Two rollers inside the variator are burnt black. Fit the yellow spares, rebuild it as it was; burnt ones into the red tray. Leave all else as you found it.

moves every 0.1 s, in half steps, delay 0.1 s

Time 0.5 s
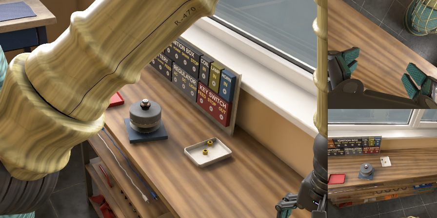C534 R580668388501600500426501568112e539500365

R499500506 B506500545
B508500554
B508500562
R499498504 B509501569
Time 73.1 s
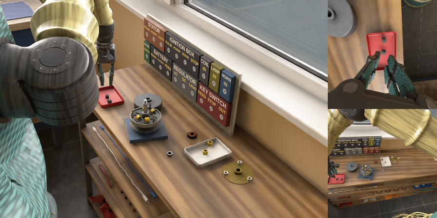C534 R446698608500600501400500494023e445549529

R524422474498518502500
R530434467498516500500
R539446459498518500500
R550456449500520500500
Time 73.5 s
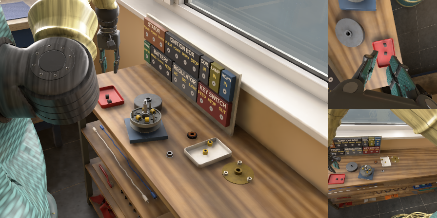C534 R453683601500600500400500508034e446533523

R558470441500520500500
R561484437498522500500
R566494430498524500500
R576498422498528500500
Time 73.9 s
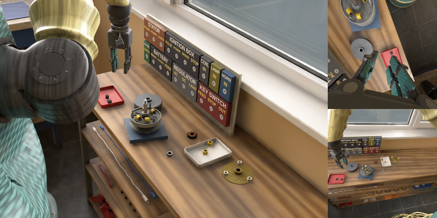C534 R467679588500600501403500525034e453523518

R584500414498530502500
R587500410498532502500
R586500412500534500500
R584500414498534498500
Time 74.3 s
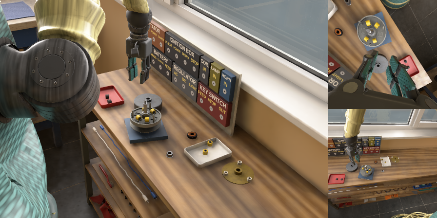C534 R486679569499600501412499548034e466516513

R584500414498532500500
R582500411498532500500
R584500412498534500500
R586502412498532500500
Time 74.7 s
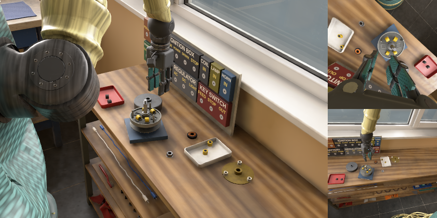C534 R505679550500600500427499568034e480511507

R582502415498530500500
R579502419498528500500
R571506425498526498500
R563514436500522498500
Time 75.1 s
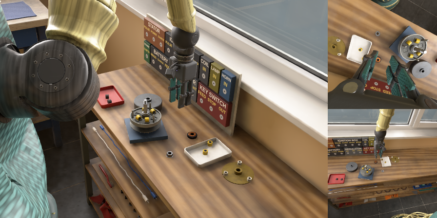C534 R522679532500600500443500582034e495509500

R553526444500518500500
R547538453498518500500
R539552459498518500500
R532564466498516498500
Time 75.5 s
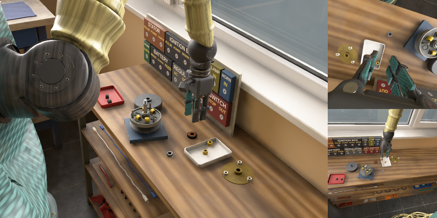C534 R532686522499600500454500589034e505512498

R524574474500516498500
R518584481500516500500
R513584488500514500500
R505572495500512498500
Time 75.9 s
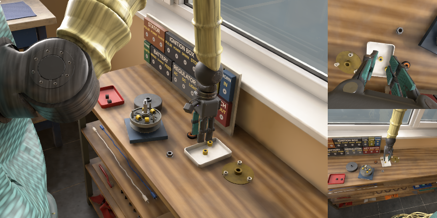C534 R538706517499600500466500594034e520530502

R501546496
R497516497
hold
hold
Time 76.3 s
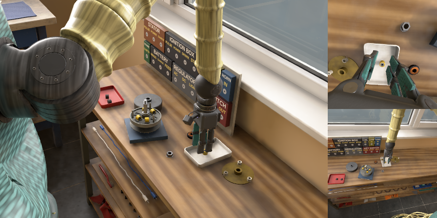C534 R538712517500600500469500595034e523535503

hold
R497516505500502500489
R494532507
R495534505
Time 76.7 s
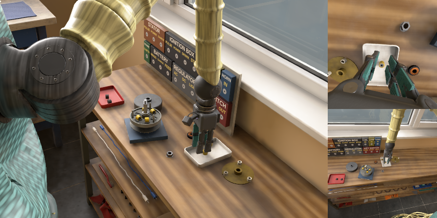C534 R537715517500600500470500595023e524539505

R498524502
hold
R498500500
R498498500500500500489
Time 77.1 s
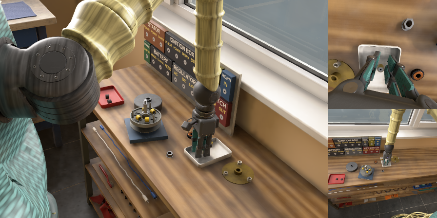C534 R537718518500600500470500595023e525542505

hold
hold
hold
hold
hold
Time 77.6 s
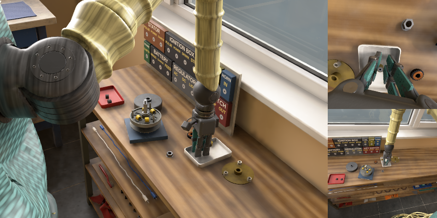C534 R537718518500600500470500595017e525542506

hold
hold
R498500500
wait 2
R498478500500502500500
R495454497500508500500
R483450484500528500500
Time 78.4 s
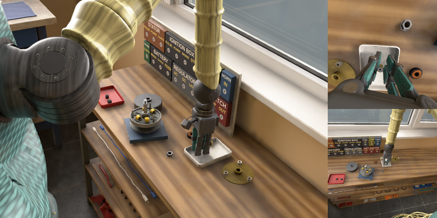C534 R537714517500600500472500596017e523537504

R470464467499548504500
R463480461499556522500
R463492463501556541500e595498422
R468498469506550550500e617516404
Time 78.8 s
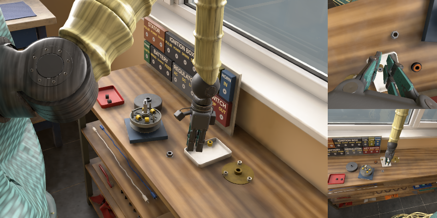C534 R529708510486599502511500599017e532532494

R469500473511544554500e618532401
R469500475519540555500e611546401
R470500477525538556500e602560407
R471504475528534559500e588578425
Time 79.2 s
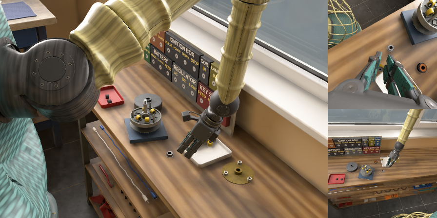C534 R523708504451584522542500591017e555541474

R473510474534526561500e569600456
R479518475537518557500e563616464
R484524480532510550500e564624450
R487530483530504543500e561624435
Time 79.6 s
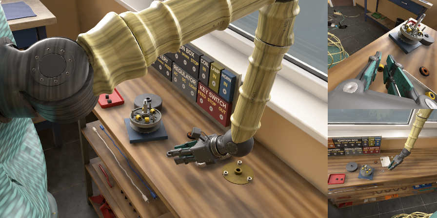C534 R517712499427550547554501584017e569564465

R493528486522500529500e546604440
R498522491511500515500e524560466
R498514498
hold
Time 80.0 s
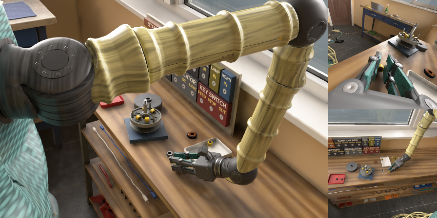C534 R517717498421533551554500584017e575578457

hold
R494500501
hold
R496500501500500500510
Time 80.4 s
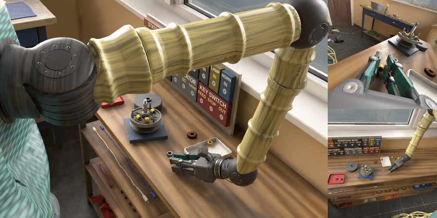C534 R516717498421534551555500584017e575578457

R498500500500500500509
R500498498
hold
R502490500
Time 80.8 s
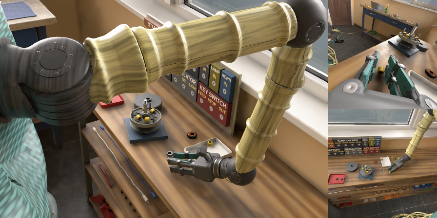C534 R516717498421534551555500584026e575578457

R502472500
R496466499494484489500e484444517
R492476498486458470500e466420544
R490486500483438457500e452412561
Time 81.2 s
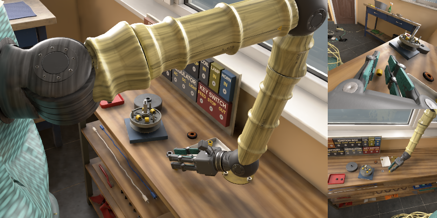C534 R517712497419540543547500588026e574572458

R492492500484430450500e439412573
R496496501489430445508e433422576
R498498502496430442500e429430575
R499498506504430444500e412434587
